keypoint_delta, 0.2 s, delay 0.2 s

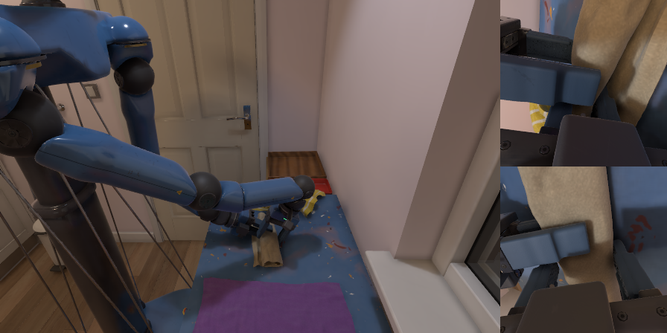R 36 650 670, -47 88 -1, 88 47 2, 65. L 29 656 702, 87 50 2, -50 87 -1, 25. Base. Camera 1504, -2 48 87, 100 5 0

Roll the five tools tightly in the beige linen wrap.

R498498499505503502495497500 L500498500498504500503496500
